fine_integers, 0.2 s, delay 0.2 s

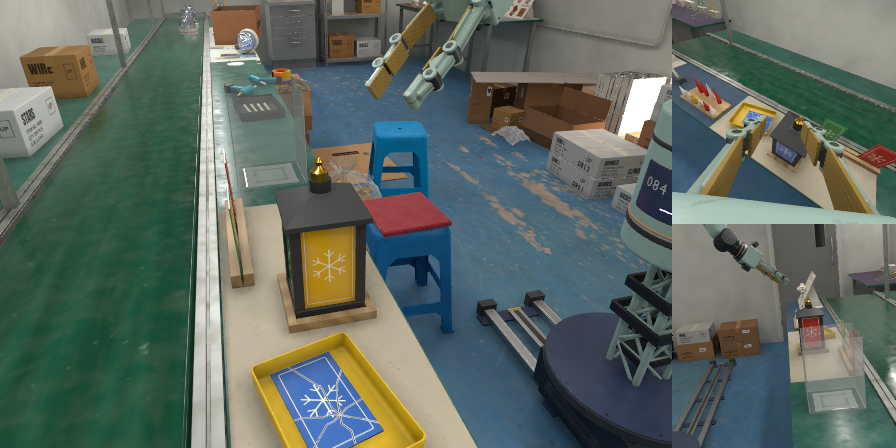R 802 61 385, 69 33 -65, 43 -90 0, 70. Base. Camera 1063 739 551, -20 -85 -49, -97 24 -2
80212,6082,38498,-26303,-5952,-12191,7017,0,0,0

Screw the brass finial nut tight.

done
